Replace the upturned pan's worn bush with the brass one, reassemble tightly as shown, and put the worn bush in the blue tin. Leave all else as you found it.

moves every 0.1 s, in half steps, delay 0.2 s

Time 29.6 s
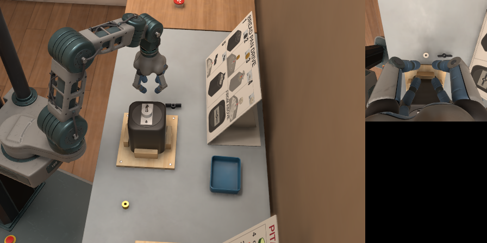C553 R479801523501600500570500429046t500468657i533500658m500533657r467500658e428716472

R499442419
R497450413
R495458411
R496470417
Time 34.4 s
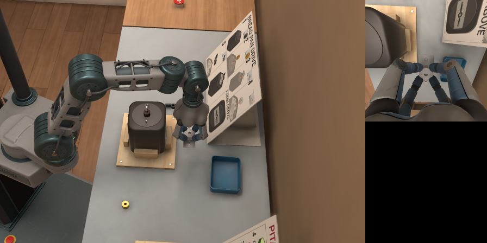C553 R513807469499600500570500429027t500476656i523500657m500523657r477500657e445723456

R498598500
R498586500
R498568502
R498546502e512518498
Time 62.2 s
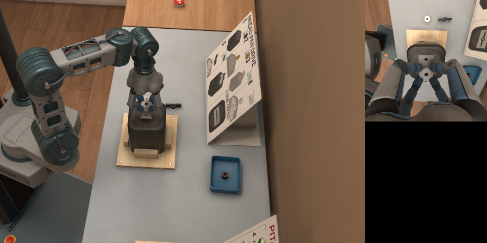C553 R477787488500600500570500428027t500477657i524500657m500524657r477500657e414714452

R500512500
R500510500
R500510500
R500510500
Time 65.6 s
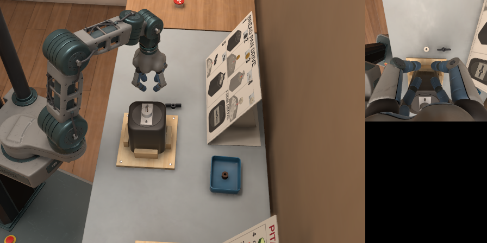C553 R478805524500600499570500428040t500470657i530500657m500530657r470500657e431717476

R501552514
R501532506
R500514500
hold
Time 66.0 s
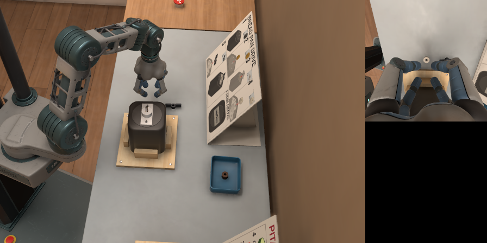C553 R479816528500600499570500428040t500470657i530500657m500530657r470500657e434720481

hold
hold
R500528500
R500556500
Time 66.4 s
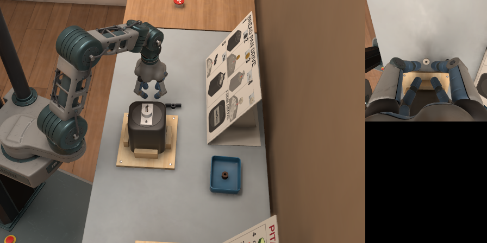C553 R478817528500600500570500428040t500470657i530500657m500530657r470500657e434720480

R502572500
R502572500
R500558498
R500536500
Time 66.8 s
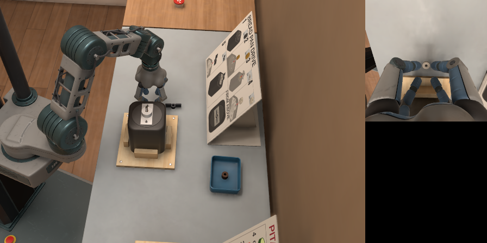C553 R479831528500600500570500428040t500470657i530500657m500530657r470500657e439723485

R500516500
hold
hold
hold
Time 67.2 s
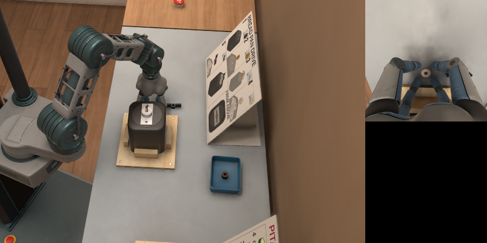C553 R479836528500600500570500428040t500470657i529500657m500530657r470500657e441725487

Rt500504500i496500500m500496500r505500500
hold
Rt500504500i496500500m500496500
Rt500504500i496500500m500496500r505500500
Rt500504500i496500500m500496500r505500500
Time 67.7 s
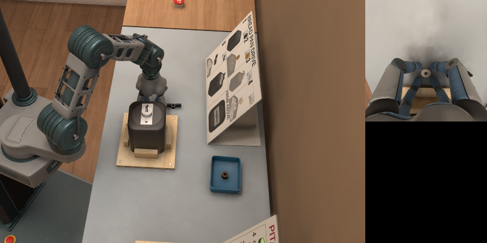C553 R479836528500600500570500428033t500474657i526500657m500526657r475500657e440725487

Rt500504500i496500500m500496500
Rt500504500i496500500m500496500r505500500
Rt500504500i496500500m500496500r505500500
Rt500504500i496500500m500496500r505500500
Rt500504500i501500500m500496500r501500500
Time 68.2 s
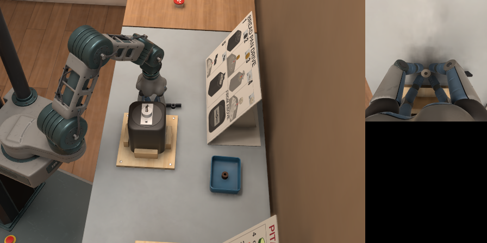C553 R479835528500600500570500428021t500480657i521500657m500520657r481500658e440725487

Rt500501499i498500499m500499499r502500499
Rt500503498i493500497m500495497r507500496
Rt500504497i491500496m500493496r509500495
Rr508500496
R500496500
R500488500
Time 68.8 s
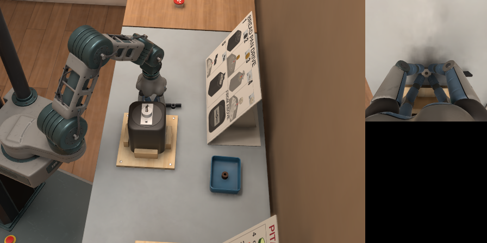C553 R479835528500600500570500428019t500481657i520500657m500519657r482500657e440725487

R500472498
R499450494
R498428490
R499410486
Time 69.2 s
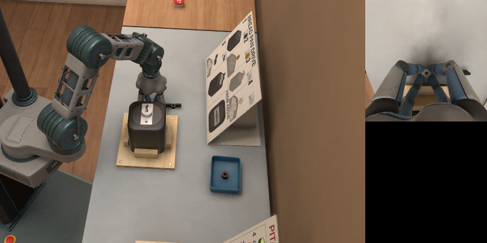C553 R479830528500600500570500428019t500481657i520500657m500519657r482500657e438723484

R501400482
R500398478
R499402472
R499406464
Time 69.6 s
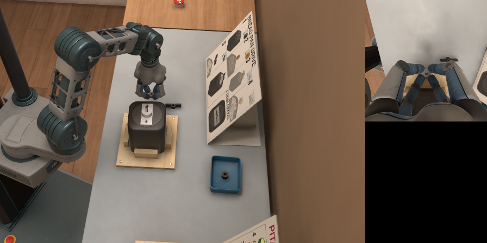C553 R478812524501600500570500428019t500481657i520500657m500519657r482500657e431717476

R499416453
R499430441
R498444427
R498458415
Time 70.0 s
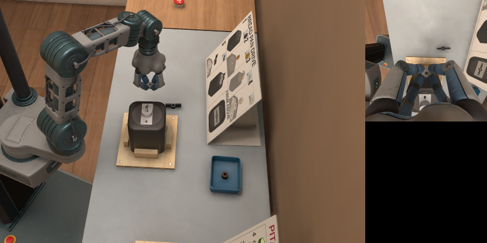C553 R478791514501600500570500428019t500481657i520500657m500519657r482500657e424715466

R497470411
R497480411
R497492423
R498502445
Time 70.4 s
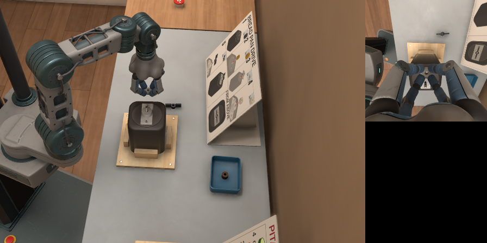C553 R477785498500600500570500428019t500481657i520500657m500519657r482500657e417714456

R499508472
R500510490
hold
R500502500
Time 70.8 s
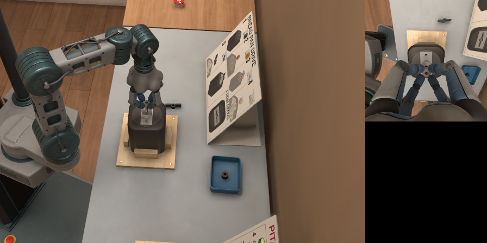C553 R477785488500600500570500428019t500481657i520500657m500519657r482500657e414714453

hold
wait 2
R498502500
R498504498
R500508498
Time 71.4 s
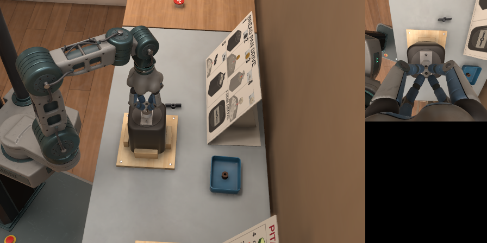C553 R477786488500600500570500428019t500481657i520500657m500519657r482500657e414714453

R500510500
R500512500
R500512500
R500512500
